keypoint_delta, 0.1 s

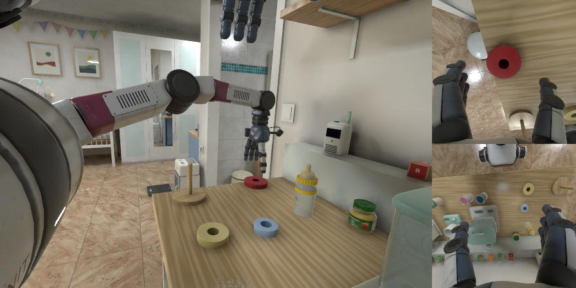R 59 -105 279, 0 100 0, -37 0 93, 126, tips 0 -75 145, 23 74 147, 0 74 147, -23 74 147. L 164 233 762, -1 100 0, 12 0 -99, 126, tips 0 76 145, 23 -74 147, 0 -74 147, -23 -74 147. Camera 324, 1 21 98, 100 -3 0

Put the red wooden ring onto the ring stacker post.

R500500500 L501511501500500505501500496t500495500i500505500m500505500r500505500
